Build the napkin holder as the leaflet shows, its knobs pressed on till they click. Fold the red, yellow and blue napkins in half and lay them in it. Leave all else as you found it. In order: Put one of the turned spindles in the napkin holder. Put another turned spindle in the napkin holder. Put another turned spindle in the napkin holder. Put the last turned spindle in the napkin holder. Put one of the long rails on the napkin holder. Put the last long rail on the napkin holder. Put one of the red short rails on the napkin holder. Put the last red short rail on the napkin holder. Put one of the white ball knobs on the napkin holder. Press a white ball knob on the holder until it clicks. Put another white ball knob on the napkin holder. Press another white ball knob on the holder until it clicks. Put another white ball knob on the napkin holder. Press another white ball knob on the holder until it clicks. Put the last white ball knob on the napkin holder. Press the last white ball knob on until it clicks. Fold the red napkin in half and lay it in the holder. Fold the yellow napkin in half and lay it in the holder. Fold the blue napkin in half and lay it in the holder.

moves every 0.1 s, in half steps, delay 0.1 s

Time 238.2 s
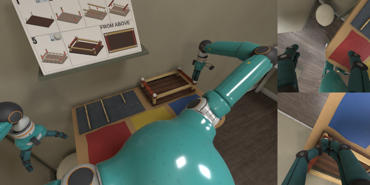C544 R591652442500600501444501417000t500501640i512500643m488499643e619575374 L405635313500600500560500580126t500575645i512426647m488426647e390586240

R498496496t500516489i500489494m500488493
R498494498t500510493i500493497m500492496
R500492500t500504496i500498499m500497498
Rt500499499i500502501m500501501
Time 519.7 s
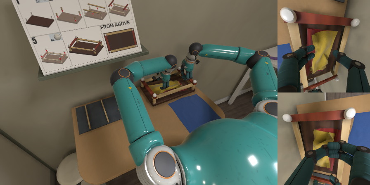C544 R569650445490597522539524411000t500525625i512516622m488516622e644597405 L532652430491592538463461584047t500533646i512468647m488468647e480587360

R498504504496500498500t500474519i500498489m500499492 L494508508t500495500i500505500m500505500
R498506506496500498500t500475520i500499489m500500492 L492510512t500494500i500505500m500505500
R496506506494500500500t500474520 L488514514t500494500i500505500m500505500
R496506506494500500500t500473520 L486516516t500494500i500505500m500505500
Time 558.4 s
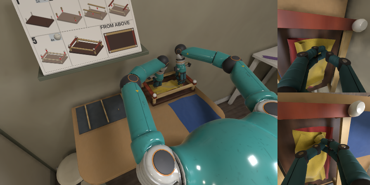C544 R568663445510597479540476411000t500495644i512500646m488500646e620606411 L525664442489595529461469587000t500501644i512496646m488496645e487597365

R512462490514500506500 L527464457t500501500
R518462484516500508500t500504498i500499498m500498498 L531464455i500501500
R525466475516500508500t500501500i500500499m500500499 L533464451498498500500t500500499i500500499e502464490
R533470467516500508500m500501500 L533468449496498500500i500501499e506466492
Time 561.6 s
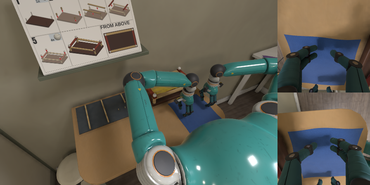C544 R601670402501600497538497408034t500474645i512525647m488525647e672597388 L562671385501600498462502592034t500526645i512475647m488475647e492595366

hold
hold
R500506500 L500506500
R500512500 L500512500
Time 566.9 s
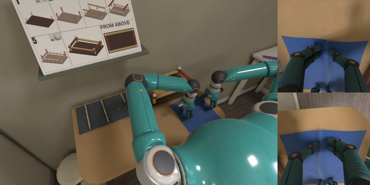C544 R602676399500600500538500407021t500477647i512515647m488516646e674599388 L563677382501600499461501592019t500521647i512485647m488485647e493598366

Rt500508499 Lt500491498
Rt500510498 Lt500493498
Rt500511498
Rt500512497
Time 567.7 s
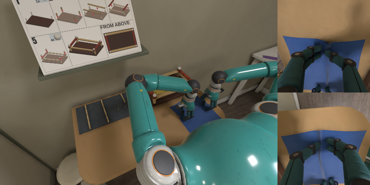C544 R602676399500600500538500407015t500484646i512515647m488516646e674599387 L564677381501600498462502592008t500511644i512487646m488486646e493599366

Rt500507498 Lt500504501i500496501m500498501
L500504498t500504501
Rt500503499m500501501 Lt500505502i500496502
Rt500501500 Lt500505502m500497501
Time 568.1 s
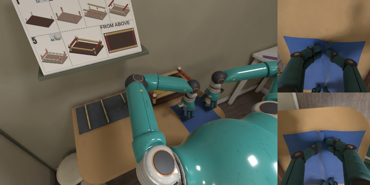C544 R602676399501600499538498407008t500489644i512514646m488514646e674599388 L564677381501600498462503592011t500514644i512485646m488485646e493599366

Rt500501500i500503501m500502501 Lt500505502
R502508498t500499500 Lt500505502m500497501
R502508500t500498500 L498506502t500506502
R500508502t500497501i500504502m500503502 L496506506m500498501
R500508504t500496501 L496506506t500506503i500496502
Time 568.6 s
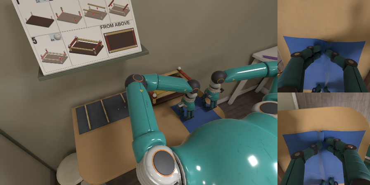C544 R602676399501600498538498407009t500488644i512514646m488514646e673599388 L564677382501600498462503592014t500515645i512484647m488484647e493599366

R498508506m500504502 L496506508500500500500t500506503
R498508506t500495502i500504502 L496506508t500506502i500497501
R498508508t500495502 L494506508m500501500
R498508508t500495502i500503501 L494508510i500499500
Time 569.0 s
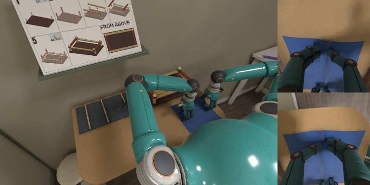C544 R602676399501600497538497408013t500486644i512516647m488516647e673599388 L564677382501600497462503592017t500516646i512482648m488483647e492599366

R498508510t500495502 L494508510i500501500m500502499
R496510510t500495502m500500501 L494508510
R496510510 L494508510i500504499
R496510510t500494502i500498500m500497500 L494508510i500506499
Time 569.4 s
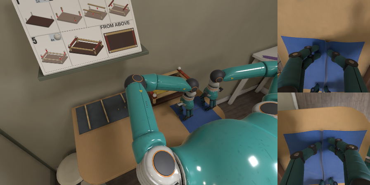C544 R602676400501600497538497408018t500485645i512519648m488520648e672600389 L563677383501600497462503592019t500518646i512478648m488485646e492599366

Li500508498
Ri500496499m500495499 Li500509498
Ri500495499m500494499 Li500508498
Rt500494501i500494498m500493498 Li500503499
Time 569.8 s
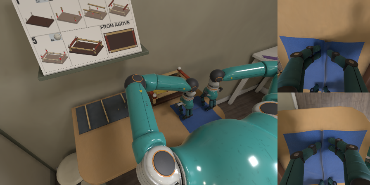C544 R602676400501600497538496408018t500484645i512519648m488520648e672600389 L563677384501600497462503592014t500516645i512485647m488485646e492599366

R498510508i500496499m500492498 Lt500505502i500499500
Ri500499500m500491498 L496506504
Rt500494502m500490498
Ri500501500m500489497
Rt500498502i500497500m500493498 Lt500501501i500502500m500502500
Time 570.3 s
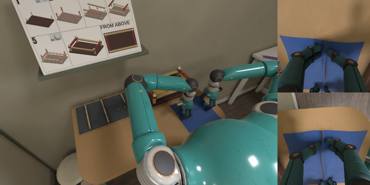C544 R602676401501600497538496408017t500483645i512515647m488520648e672600389 L563677384501600498462502592014t500516645i512485646m488485646e492599366

R498510508502500500500t500503501i500495500m500498499 Lt500497501i500504500m500505500
Rt500503501i500499500m500504501 Lt500496500
Rt500504501 Lt500496500i500504500m500505500
Rt500504500 Lt500495500i500504500m500505500
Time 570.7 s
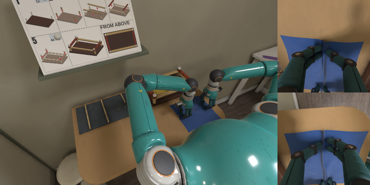C544 R601676401501600497538497408012t500487645i512517648m488515646e672600389 L563677385501600498462502592008t500513645i512488646m488488646e492599366

Rt500505500 Li500504500m500505500
Rt500505500i500497499 Lt500495500i500504500m500505500
Rt500501500m500499500 Lt500501500i500504500m500505500
R502510498t500506497i500492497m500494498 Li500505500m500505500
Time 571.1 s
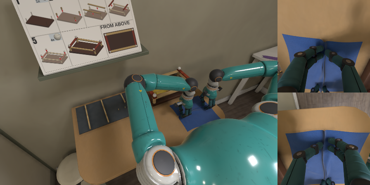C544 R601676402501600498538498408010t500491646i512518647m488517647e672600389 L562677385501600498462502592000t500511646i512493646m488494647e492599366

Rt500510495i500490497m500490497 Li500505500m500505500
Rt500512494i500489496m500489496 Li500505500
Ri500493498 Lt500497499i500501499m500502499
Lt500492497i500504498m500505497
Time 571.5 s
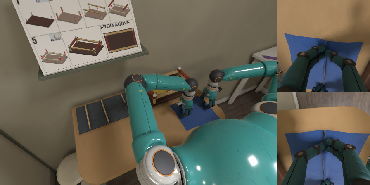C544 R601677401501600498538497408000t500498642i512510644m488510644e672600389 L563677385501600498462502592000t500513646i512497647m488498647e492599366

Ri500495499 Lt500487495i500507496m500508496
Rm500496499 Lt500486494i500508496m500509495
Rt500506498
Lm500509496
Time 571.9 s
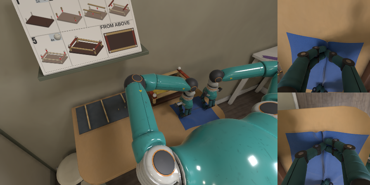C544 R601677401501600498538497408000t500498643i512510645m488509644e672600389 L562677385501600498462502592000t500509645i512499645m488499646e492599366

Rm500496499
Rt500506497i500494498m500495499
hold
R500500502 L500502498
R500496502t500507497 L500496500
R500492500i500493498m500495498 L500492500
R500488500 L500490500
R500488500m500495498 L500488498
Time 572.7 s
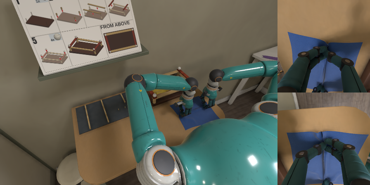C544 R601675401501600498538497408000t500498643i512510645m488508645e672599389 L562676385501600498462503592000t500505643i512501644m488501645e492598366

R500488500 L500488500
R500488500t500507496i500492497m500495498 L500488500
R500488500 L500488500
R498488500 L500488500
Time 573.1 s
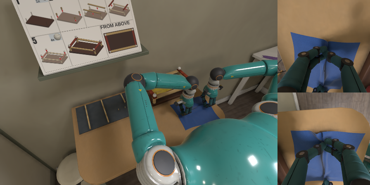C544 R601673402501600498538497408000t500498643i512510645m488508645e672598389 L562673385501600498462503592000t500505643i512501644m488501645e492597366

R498488500 L500490500
R500488500 L500490502
R500490500 L500488502m500504497
R500494500 L500492500
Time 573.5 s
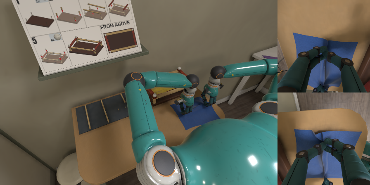C544 R601670402501600498538497408000t500498643i512510645m488508645e672597388 L562671385501600498462503592000t500505643i512501644m488501645e491596366

Lt500497499i500502499m500501498
Lt500503501i500497501m500497501
R500500500
Lt500503501m500498501
hold
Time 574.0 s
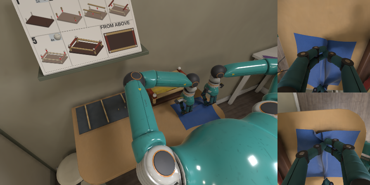C544 R601669402501600498538497408000t500498643i512510645m488508645e672597388 L562670385501600498462503592000t500506643i512499645m488499645e491595366

hold
Lt500506501i500494501m500494501
L502502502t500515502i500484502m500483502
L502502504t500521502i500476502m500476502
L500502504t500517501i500479501m500479501
L500502504m500487500
